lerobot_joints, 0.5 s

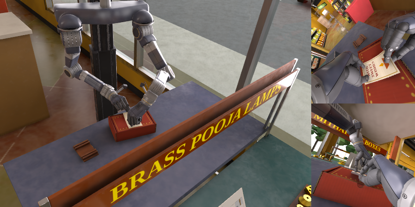R joints 1 -22 -35 97 44 28 -40, 427 13 86, 80 32 -52, 57 -10 82, 0, tips 15 39 124, 16 55 125, 6 44 66, -10 42 59, -21 41 54. L joints 18 49 -52 73 65 -79 -48, 519 12 80, 0 0 -100, -15 99 0, 14, tips 15 -25 125, 15 -66 125, 6 -43 75, -10 -40 66, -21 -39 60. Torso joints 586. Base. Camera 1448 -331 963, -72 35 -60, 39 92 7
{"right_j1.pos": 1.0, "right_j2.pos": -22.2, "right_j3.pos": -34.6, "right_j4.pos": 97.2, "right_j5.pos": 43.8, "right_j6.pos": 27.6, "right_j7.pos": -40.2, "right_grip.pos": 0, "right_thumb_x.pos": 14.9, "right_thumb_y.pos": 38.7, "right_thumb_z.pos": 123.8, "right_index_x.pos": 16.3, "right_index_y.pos": 54.7, "right_index_z.pos": 124.9, "right_middle_x.pos": 6.5, "right_middle_y.pos": 44.4, "right_middle_z.pos": 65.8, "right_ring_x.pos": -10.0, "right_ring_y.pos": 42.0, "right_ring_z.pos": 58.7, "right_little_x.pos": -21.4, "right_little_y.pos": 40.5, "right_little_z.pos": 53.6, "left_j1.pos": 17.9, "left_j2.pos": 48.6, "left_j3.pos": -51.6, "left_j4.pos": 72.6, "left_j5.pos": 64.8, "left_j6.pos": -79.1, "left_j7.pos": -48.1, "left_grip.pos": 15, "left_thumb_x.pos": 14.9, "left_thumb_y.pos": -25.5, "left_thumb_z.pos": 124.7, "left_index_x.pos": 15.4, "left_index_y.pos": -65.9, "left_index_z.pos": 125.3, "left_middle_x.pos": 6.0, "left_middle_y.pos": -43.3, "left_middle_z.pos": 74.6, "left_ring_x.pos": -9.9, "left_ring_y.pos": -40.2, "left_ring_z.pos": 66.2, "left_little_x.pos": -21.3, "left_little_y.pos": -39.0, "left_little_z.pos": 60.0, "t1.pos": 585.7, "forward.pos": 0.0, "left.pos": 0.0, "turn_left.pos": 0.0}

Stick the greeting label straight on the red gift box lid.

{"right_j1.pos": 1.2, "right_j2.pos": -22.2, "right_j3.pos": -34.7, "right_j4.pos": 97.4, "right_j5.pos": 44.0, "right_j6.pos": 27.4, "right_j7.pos": -40.4, "right_grip.pos": 2, "right_thumb_x.pos": 15.0, "right_thumb_y.pos": 34.6, "right_thumb_z.pos": 123.8, "right_index_x.pos": 15.5, "right_index_y.pos": 58.9, "right_index_z.pos": 124.9, "right_middle_x.pos": 6.4, "right_middle_y.pos": 44.3, "right_middle_z.pos": 65.1, "right_ring_x.pos": -10.1, "right_ring_y.pos": 41.9, "right_ring_z.pos": 58.0, "right_little_x.pos": -21.0, "right_little_y.pos": 40.6, "right_little_z.pos": 52.8, "left_j1.pos": 17.9, "left_j2.pos": 47.9, "left_j3.pos": -51.9, "left_j4.pos": 71.9, "left_j5.pos": 64.6, "left_j6.pos": -78.6, "left_j7.pos": -48.9, "left_grip.pos": 15, "left_thumb_x.pos": 14.9, "left_thumb_y.pos": -26.5, "left_thumb_z.pos": 123.7, "left_index_x.pos": 14.4, "left_index_y.pos": -69.0, "left_index_z.pos": 126.2, "left_middle_x.pos": 5.9, "left_middle_y.pos": -43.3, "left_middle_z.pos": 74.7, "left_ring_x.pos": -10.0, "left_ring_y.pos": -39.5, "left_ring_z.pos": 65.8, "left_little_x.pos": -21.0, "left_little_y.pos": -39.7, "left_little_z.pos": 59.5, "t1.pos": 585.0, "forward.pos": 0.0, "left.pos": 0.0, "turn_left.pos": 0.0}
